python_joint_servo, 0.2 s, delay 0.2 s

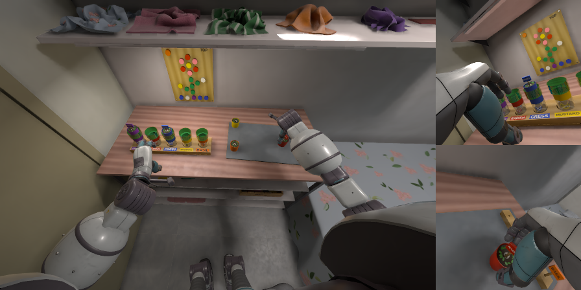R joints 22 39 -13 100 5 -95 77, 622 -499 64, 0 0 -100, 42 -91 0, 64, tips 21 16 153, 34 99 155, 9 100 154. L joints 1 42 -26 139 -27 -67 71, 514 217 192, 56 0 -83, -80 -26 -54, 80, tips 21 -8 153, 33 -107 154, 9 -108 155. Torso joints 554. Base. Head -8 53. Camera 122 -11 746, 60 -9 -80, -15 -99 0
right.servo_j([0.391, 0.688, -0.234, 1.752, 0.086, -1.652, 1.346])
right.gripper.move(0.064)
right.move_thumb(0.021, 0.016, 0.153)
right.move_index(0.034, 0.099, 0.155)
right.move_middle(0.009, 0.100, 0.154)
left.servo_j([0.018, 0.725, -0.453, 2.428, -0.479, -1.169, 1.235])
left.gripper.move(0.080)
left.move_thumb(0.021, -0.008, 0.153)
left.move_index(0.033, -0.107, 0.154)
left.move_middle(0.009, -0.108, 0.155)
torso.move(0.554)
base.move(0.000, 0.000, 0.000)
head.move(-0.148, 0.921)

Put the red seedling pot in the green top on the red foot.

right.servo_j([0.388, 0.687, -0.235, 1.750, 0.083, -1.648, 1.349])
right.gripper.move(0.058)
right.move_thumb(0.021, 0.021, 0.153)
right.move_index(0.034, 0.096, 0.155)
right.move_middle(0.009, 0.096, 0.154)
